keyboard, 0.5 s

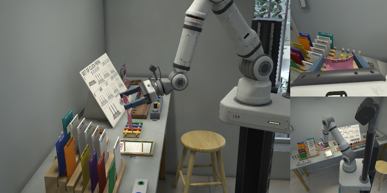R -81 500 1436, -94 31 -16, -21 -13 97, 93. Base. Camera 1531, 0 32 95, 100 0 0

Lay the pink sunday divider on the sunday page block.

> d22 f79 w50 k3 q1 l15 x1
